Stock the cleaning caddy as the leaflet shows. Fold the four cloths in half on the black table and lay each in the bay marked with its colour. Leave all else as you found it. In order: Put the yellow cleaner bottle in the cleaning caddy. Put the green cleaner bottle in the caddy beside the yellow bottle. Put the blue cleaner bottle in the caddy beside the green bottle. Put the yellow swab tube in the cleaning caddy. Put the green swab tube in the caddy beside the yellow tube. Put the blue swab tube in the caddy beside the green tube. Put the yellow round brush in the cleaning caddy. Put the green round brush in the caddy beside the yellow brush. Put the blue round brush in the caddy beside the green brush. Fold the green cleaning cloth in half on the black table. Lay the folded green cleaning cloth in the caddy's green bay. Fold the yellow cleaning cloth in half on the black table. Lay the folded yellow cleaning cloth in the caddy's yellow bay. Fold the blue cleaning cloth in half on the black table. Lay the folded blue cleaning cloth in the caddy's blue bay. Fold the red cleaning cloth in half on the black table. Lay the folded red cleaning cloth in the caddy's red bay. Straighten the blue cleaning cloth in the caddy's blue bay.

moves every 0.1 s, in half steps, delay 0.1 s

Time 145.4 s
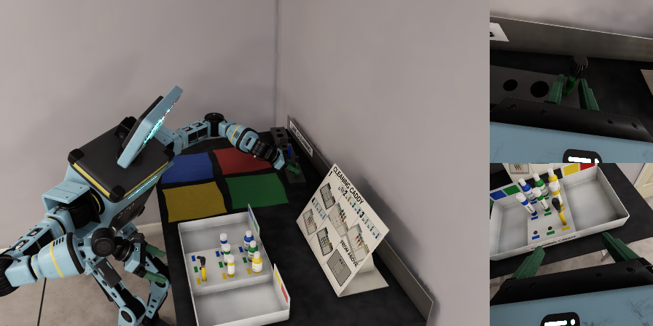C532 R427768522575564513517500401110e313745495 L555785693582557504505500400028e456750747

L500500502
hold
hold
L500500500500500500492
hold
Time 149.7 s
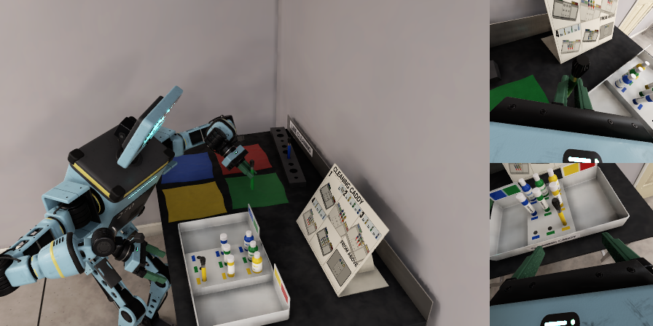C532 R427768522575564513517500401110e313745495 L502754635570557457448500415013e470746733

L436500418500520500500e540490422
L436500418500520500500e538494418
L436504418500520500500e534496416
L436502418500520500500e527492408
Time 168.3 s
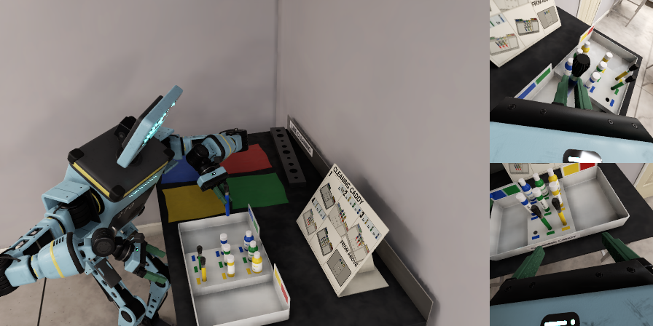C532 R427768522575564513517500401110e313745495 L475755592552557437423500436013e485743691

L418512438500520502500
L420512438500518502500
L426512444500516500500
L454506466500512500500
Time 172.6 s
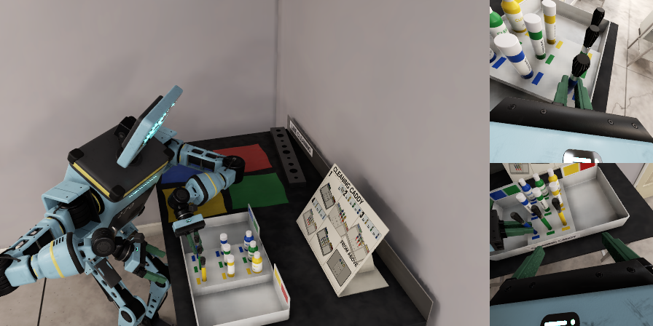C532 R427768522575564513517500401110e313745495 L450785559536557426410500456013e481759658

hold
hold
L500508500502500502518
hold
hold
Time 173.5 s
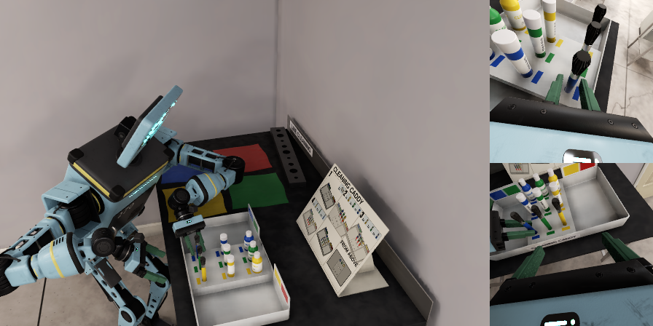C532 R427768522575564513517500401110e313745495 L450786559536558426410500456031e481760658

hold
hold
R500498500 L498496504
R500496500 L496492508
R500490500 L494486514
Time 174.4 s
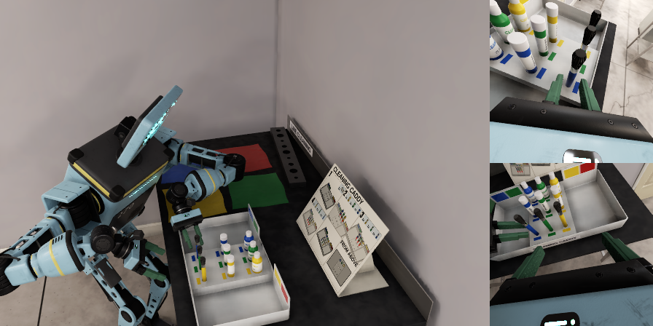C532 R427764523575564513517500401110e313744495 L447782564536558426410500456031e482757660

R500484506500502502490 L484452534
R502484520500504510500 L484444538
R504484538500506516481 L488442540
R506486556500510522500 L504452540504494504500
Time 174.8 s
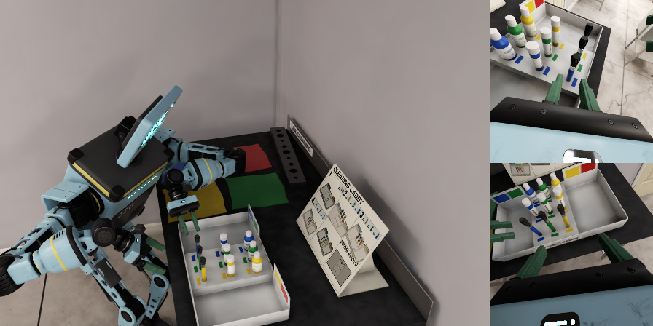C532 R427761526572568511515501401093e316743494 L444770572536558426410500456031e483751662

R504486568498512528484 L524464540508488506503
R504484572498514532500 L546478542512484510500
R506484574498514532488 L564490542514480512503
R510490578500512530500 L574494542516476512500
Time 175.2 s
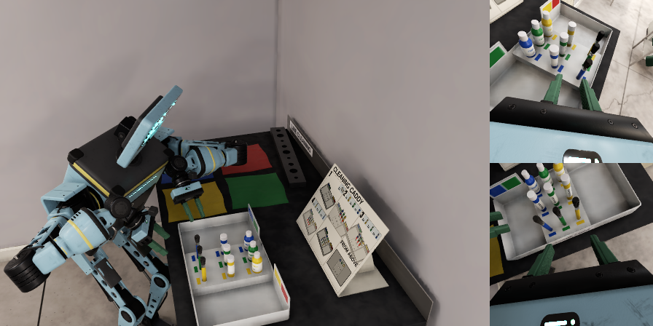C532 R428757540557582504505501400063e337736490 L451764581539565434415498448035e484745668

R512494582500510526495e616442525 L574496542516476514500
R519498586500510524500e614442535 L572496542516476514500
R525502590502510520496 L572496542516476512503
R529506592502510518500 L572496542516476512500
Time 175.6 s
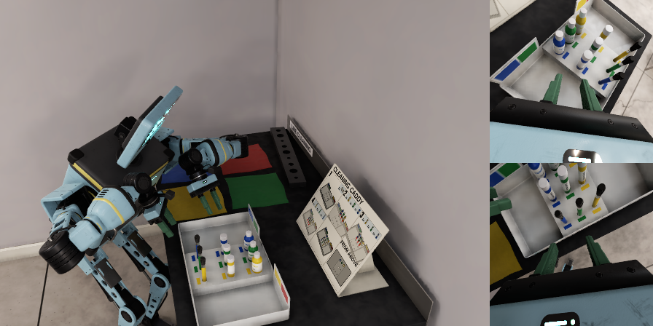C532 R431756558541591499496501400050e363723496 L467763591542576450426497433038e486743679

R529508592502508518496 L572498540516478514500
R529506594502508518500e596466569 L570498536516478514500
R529506594504508518497e586468575 L566500530516478516500
R529506592504508518500 L560504520514480518500
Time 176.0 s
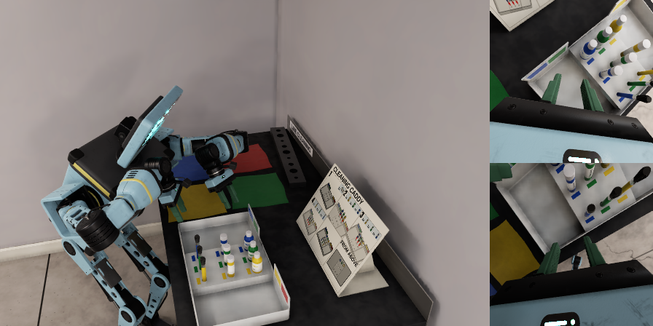C532 R437758579528596497489500401043e386715510 L483762599541585467439499421039e486741685

R529506588502508518497 L558508508512480520500
R534510580502508516500 L556512500512482522500e498482484
R542514568504508514500 L552514496512482522500e498478482
R552518550504506512500e528510534 L550512494510482522500e498488474
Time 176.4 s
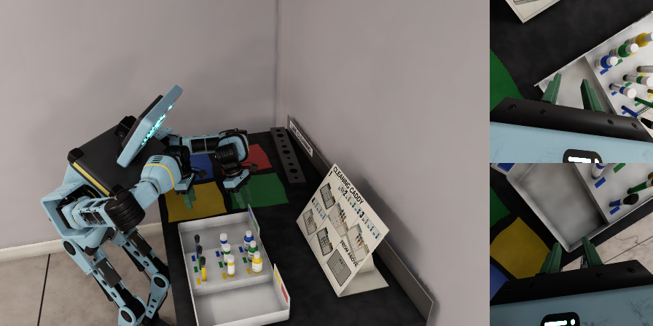C532 R444759597515599497482500402040e402712527 L496764601530594481451498413039e485739684

R558522536502504510500e540520554 L550514494510482524500e496496468
R564520532502506510500e542524556 L552508494510484524500e496480466
R564526530502506510500 L552512496510484522500
R562526526502504508500 L548510494510484520500
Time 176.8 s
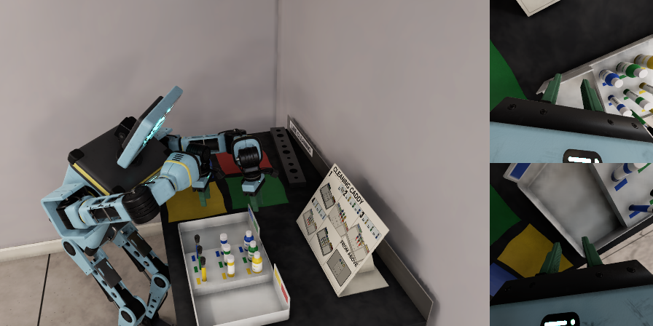C532 R457764606505600499478500403040e412716541 L507767600513599492464498407039e485736677

R556522524502504506500 L542510494510486518500
R542516518502504504500 L532506496506490514500
R526510512502502502500 L520504498504492508500
R512506506
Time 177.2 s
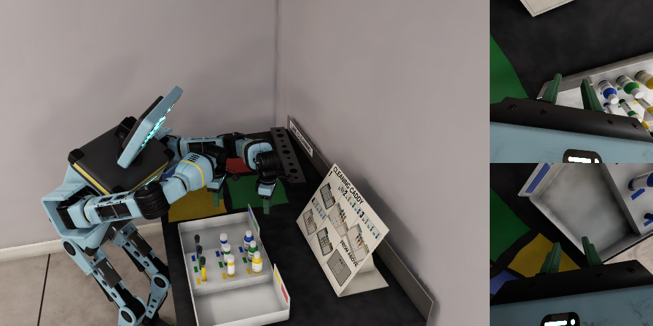C532 R468768611500600500475500403040e418720552 L516769599501600499473499404039e483735667

R504502500 L502500498
L502500500500500500500
hold
hold
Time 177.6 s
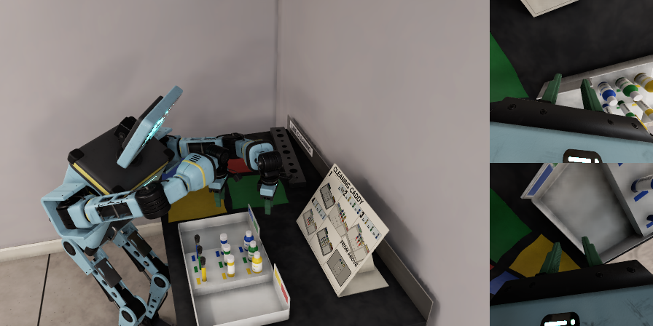C532 R469769611500600500475500403040e419721553 L516769598500600500474500403038e483735666

B500500501
B501501508
B503501521
B505502535
B507503548
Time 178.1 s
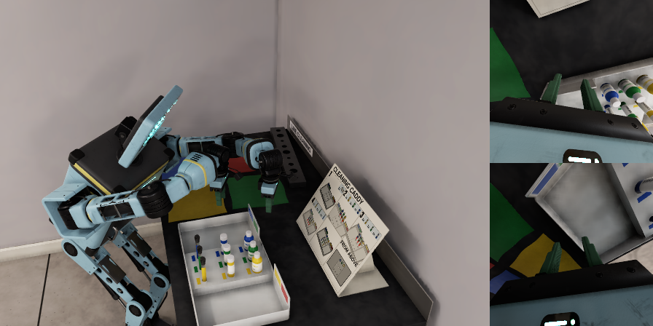C532 R470769614500600501478501403040e422721555 L518769603500600500477500403039e483735669

B508503558
B509503566
B510504570
B510504571
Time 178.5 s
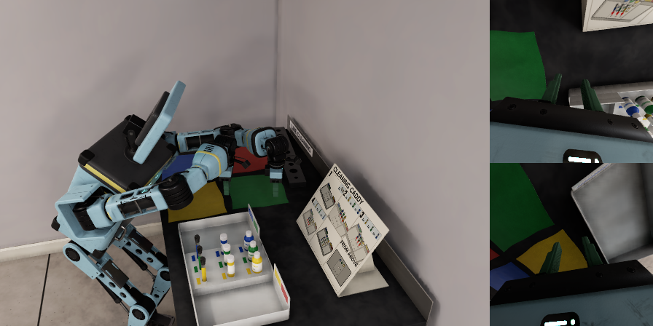C532 R476769634500600500495500400040e438721567 L525769631500600500494500400039e479735690

B509504569
B508504563
B508503555
B506502544
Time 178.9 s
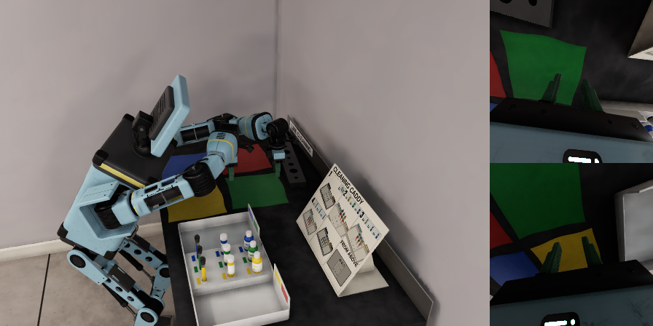C532 R479769659500600500516500401040e456721586 L527769666500600500515500401039e470735715

B504502531
B502501516
hold
hold
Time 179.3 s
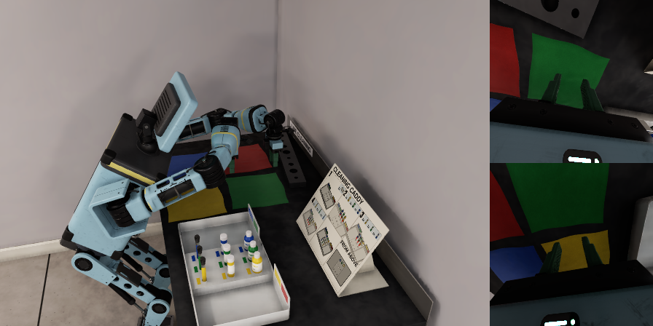C532 R478769671500600500525500403040e463721596 L525769683500600500525499403038e463735726

hold
hold
hold
R502510502 L500510500500500500503
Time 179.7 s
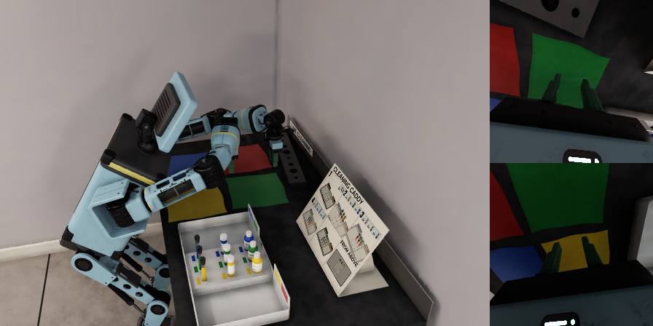C532 R478769671500600500525500403040e463721596 L525769683500600500525500403038e464735725

R504522504500502500500 L502522500500502500500
R506538508500504500500 L506538502500504500500
R508550510500506500503 L506550504500504500500
R510556512500506500500 L506558504500504500500
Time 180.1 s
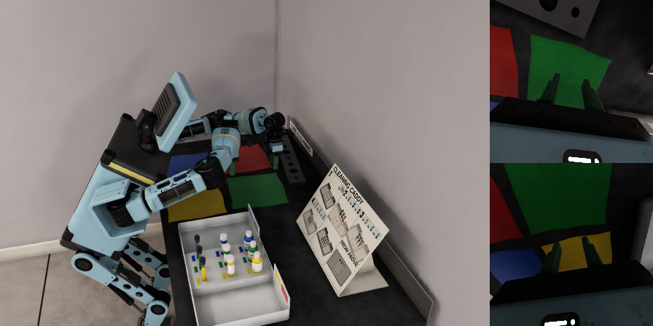C532 R479773672500600500524500403040e463724596 L526773683500600500524500403041e464737726

R510556512500504500500 L506558502500506500503
R510558512500504500500 L506560502500506500500
R508558512500506500503 L506558502500504500500
R508558512500506498500 L506556504500504500500
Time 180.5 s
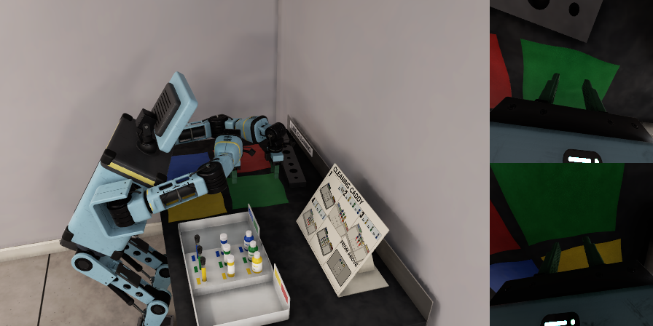C532 R480784674500600500521500402043e464731599 L527785684500600500520500402044e464744727

R508552510500504500500 L506552504500504500500
R506540506500502500500e502534506 L504540502500504500500
R504530504500502500500e502530504 L502528500
R502522502e502524504 L502520498
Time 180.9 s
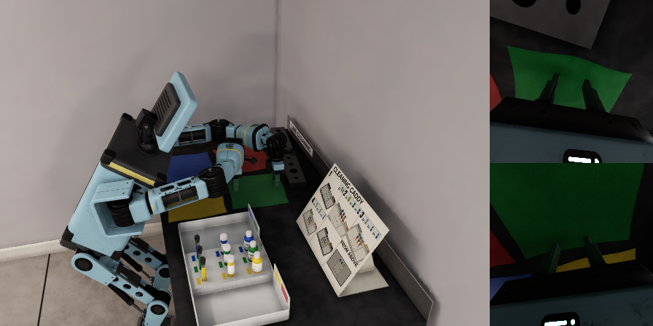C532 R482797677500600500517500401046e465738602 L528797685500600500517500401044e464749727

R500516500e502516502 L500518500
R500512500e500504498 L500512500
R500512498e500502498 L500512500
R500510500e500504498 L500508500
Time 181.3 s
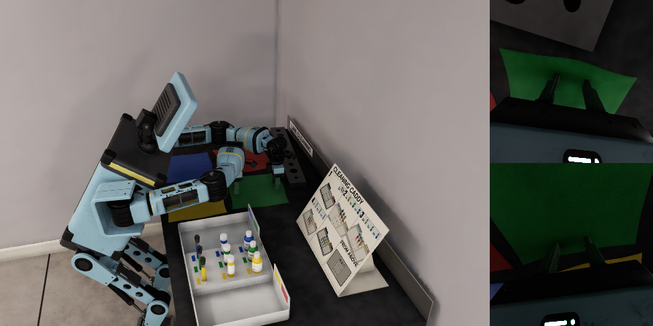C532 R482801677500600500517500401046e465741602 L529801684500600500516500401044e464751727

R500508500e502508502 L500506500
Re500502500
L500500500
hold
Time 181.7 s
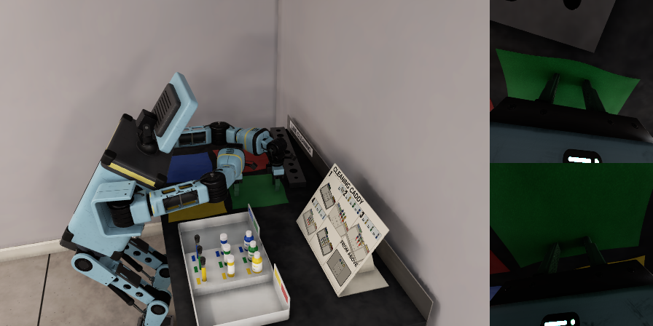C532 R482803677500600500517500401046e465742602 L528803684500600500516500401044e464752727

hold
hold
R500500500
R500502500 L500502500
R500506500 L500504500
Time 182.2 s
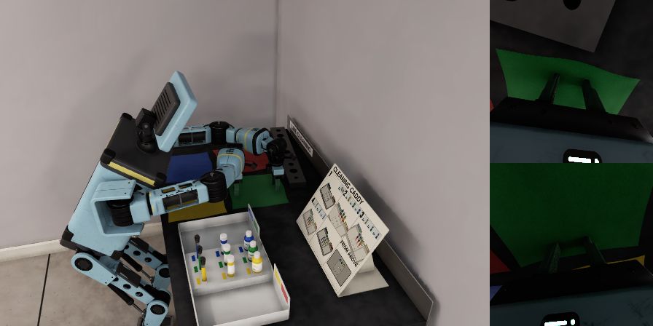C532 R482803677500600500517500401046e465742602 L528803684500600500516500401044e464751727

R500508500 L500506500
R500508500
hold
R500510500500500500500 L500508500
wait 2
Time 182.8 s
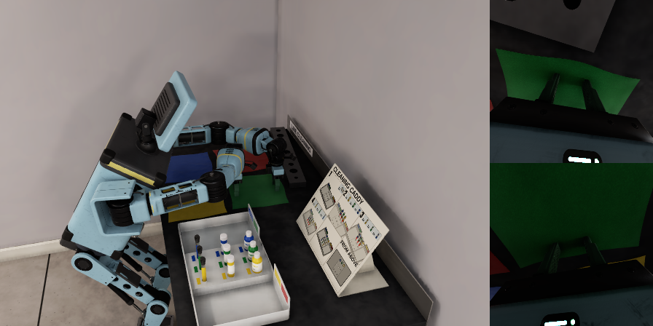C532 R482803677500600500517500401046e465742602 L528803684500600500516500401045e464751727

R500508500500500500493 L500508500500500500495
hold
hold
hold
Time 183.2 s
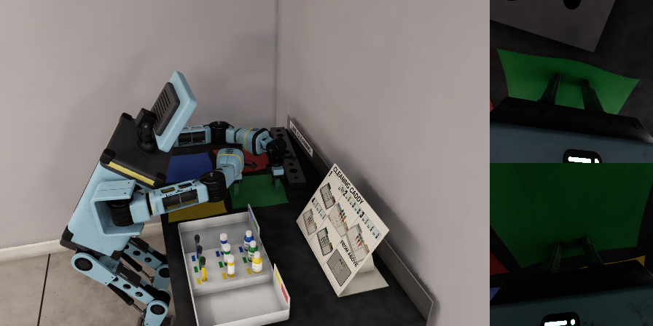C532 R482803676501600499517499401040e465742602 L528803684501600500516500401040e464751727

R500508502502500502496 L500508500500500502495
hold
hold
hold
R500508502500500500495 L500508502500500500496
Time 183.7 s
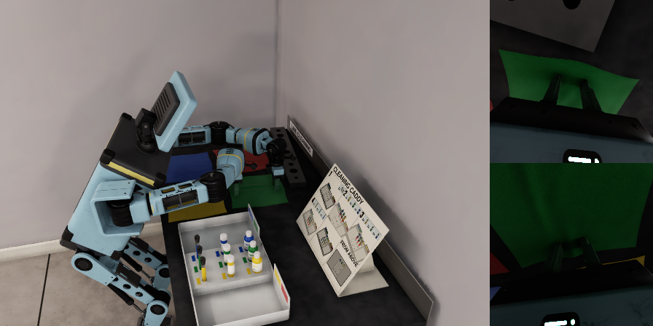C532 R482803676500600500516500401036e465742602 L528803684500600500517500401035e464751727

hold
hold
hold
R500508502502500500495 L500508502500500502494
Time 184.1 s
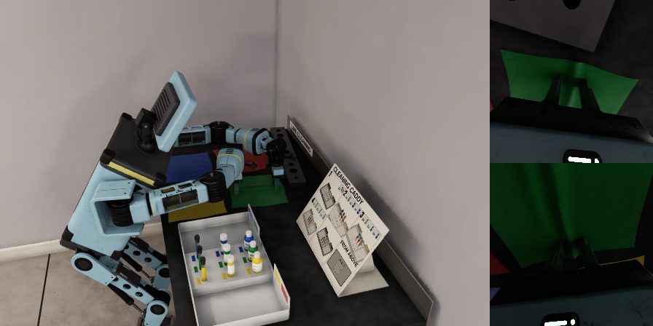C532 R482803676500600499516499401031e465742602 L528803684500600500516500401032e464751727

hold
hold
L500508500500500500500
R500508502500500500495 L500508500500500500496
hold
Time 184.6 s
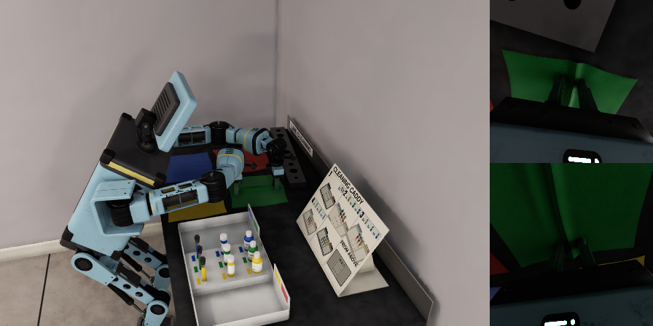C532 R482803676500600500516500401027e465742602 L528803684500600500517500401026e464751727

hold
hold
R500508502502500500495 L500508500500500500494
hold
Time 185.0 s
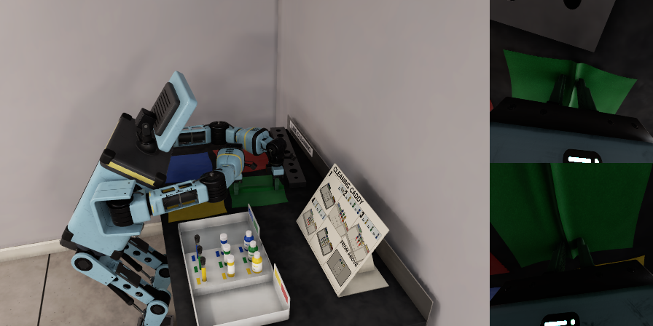C532 R482803676501600499516499401018e465742602 L528803684500600500517500401018e464751727

hold
hold
R500508502500500502495 L500508502500500502496
hold
hold
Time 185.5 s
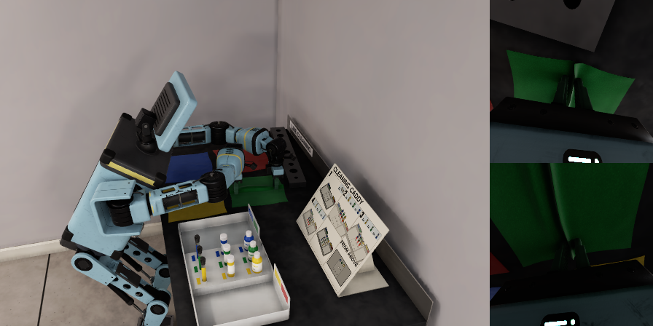C532 R482803676500600499516499401014e465742602 L528803684500600500516500401014e464751727

hold
R500508504502500500495 L502508500500500500495
hold
R500508502500500500497 L500508502500500500497
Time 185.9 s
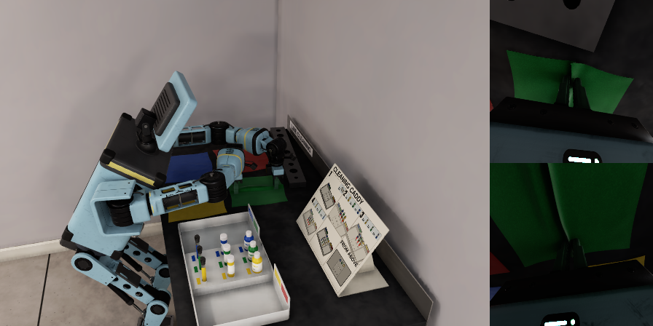C532 R482803676500600500516500401008e465742602 L528803684500600500516500401009e464751727

hold
R500508500500500500497 L500508502500500502497
hold
hold
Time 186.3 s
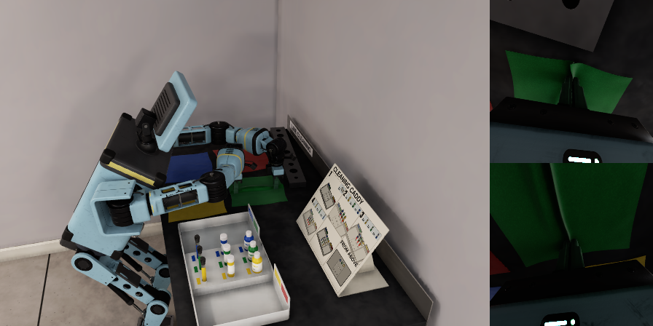C532 R482803677500600500516500401002e465742602 L528803684500600500516500401002e464751727

R500508500500500500504 L500508504500500500504
hold
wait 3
R500504500 L500504502
R500500500 L500498502
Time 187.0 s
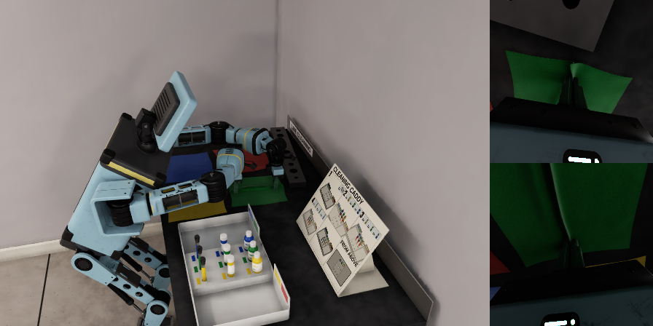C532 R482803677501600500516500401002e465742602 L528803684501600499516499401002e464752727

R502490500 L500488502
R502480500 L500478502
R500474500500500502500 L498472500
R500472500 L498472500502500502500
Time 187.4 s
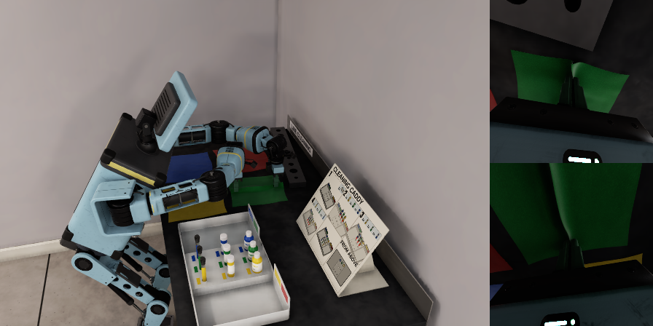C532 R483800677500600500516500401002e465741602 L528800684500600500516500401002e464750727

R500470500 L500470502
R500466502504500500500 L500468502504500502500
R500462506506500500500 L498462504506500500500
R498460508508500502500 L498460506508500500500
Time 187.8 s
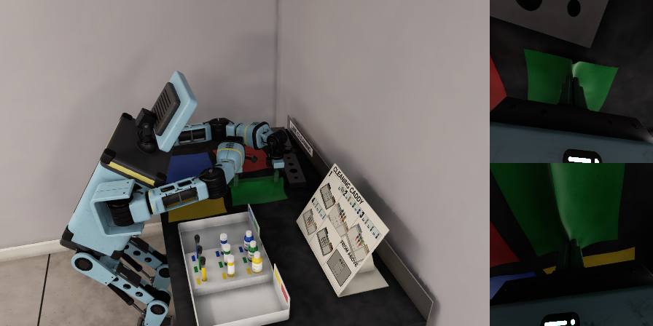C532 R483793677500600502516502401002e465738602 L528793685499600502516502401002e464747726

R498458510510500502500 L498458510510500502500
R498458512512500502500 L498456512510500504500
R498458516514500502500 L498458518512500502500
R498460522514500502500 L496462522516500502500
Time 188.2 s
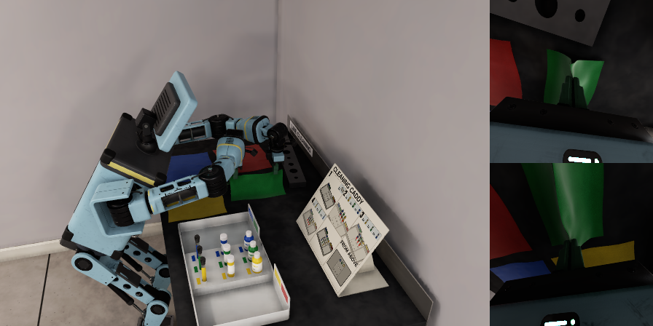C532 R482784680498600510516510402002e465734600 L528783687498600509516510402002e465741724

R496462528516500504500 L494464526518500504500e498462492
R494466532518500504500 L494464530518500504500e494454492
R496468532520500502500 L496466532518500502500e496458492
R496470530518500502500 L496470528516500502500e496466492
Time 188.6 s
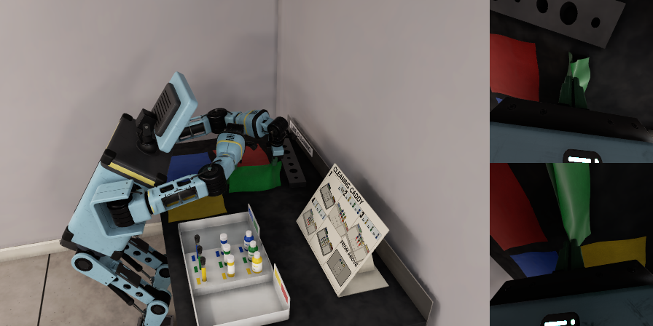C532 R481776686496597522516522404002e464733600 L527775694496597523516523404002e464733722

R496480522512500502500 L496478522514500502500e496472492
R498486514508500502500 L498486514508500502500e496478494
L500494506504500502500e496492496
R500498502502500500500 L500498502
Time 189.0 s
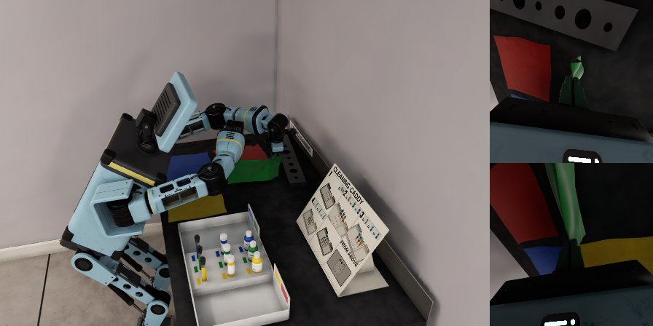C532 R481772690495595530516530406002e464733601 L526771698494595530516531406002e463727721

R500500500
hold
hold
hold
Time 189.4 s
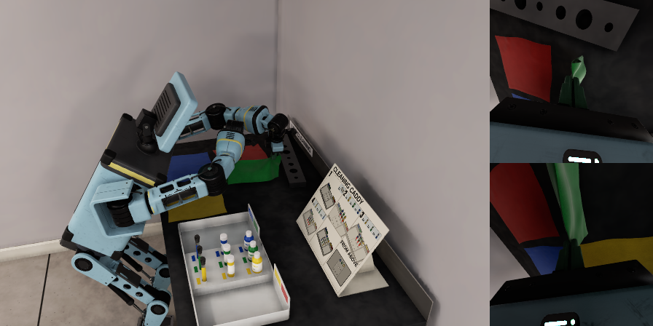C532 R481771690495595530516531406002e464733600 L526771698494595531516532406002e463727721

hold
hold
hold
hold
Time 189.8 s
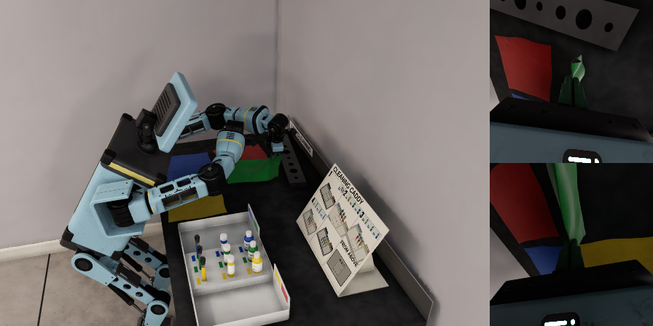C532 R481771690495595530516531406002e464733600 L526771698494595531516532406002e463727721

hold
hold
hold
hold
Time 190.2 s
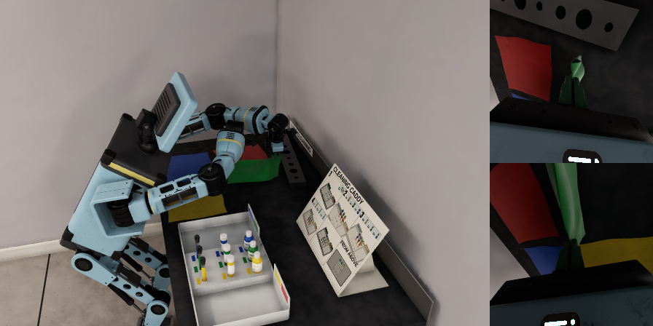C532 R481771690495595530516531406002e464733600 L526771698494595531516532406002e463727721

hold
L502500498
hold
L500500500
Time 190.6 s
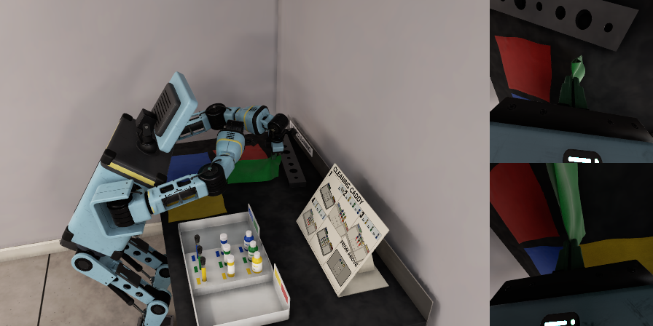C532 R481771690495595530516531406002e464733600 L526771698494595531516532406002e463727720

hold
hold
hold
hold
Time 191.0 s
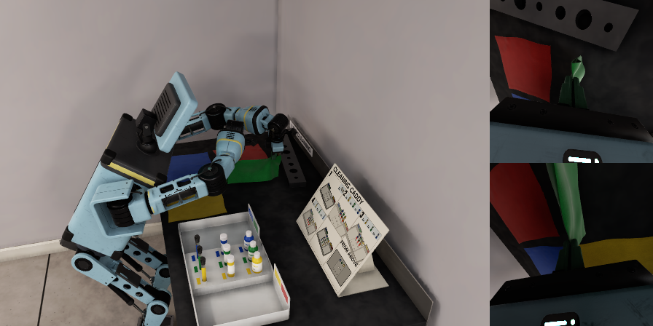C532 R481771690495595530516531406002e464733600 L526771698494595531516532406002e463727720

hold
hold
L500502500
R500506498 L500506496
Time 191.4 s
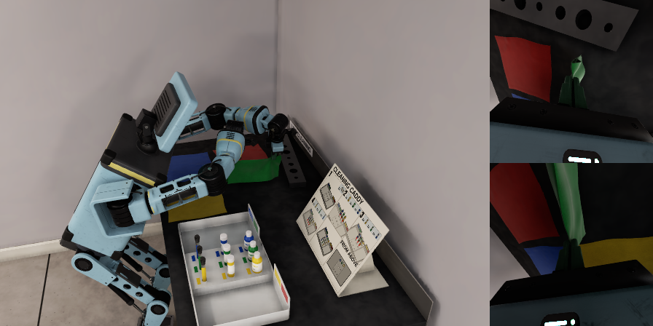C532 R481771690495595530516531406002e464733600 L526771698494595531516532406002e463727720

R500512494 L500512494500500498500e500496500
R502516486 L502518486e498496496
R504518478 L504520480e500500488
R504518470 L504518470
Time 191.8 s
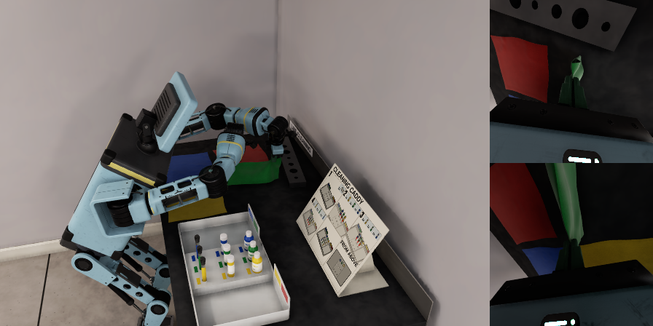C532 R481774688495595530516531406002e465734598 L526774696495595531516531406002e463726720

R506516464 L506514464
R506516462 L506516460498502498500
R506516460498500500500 L506518460
R506518460 L506518460498500500500
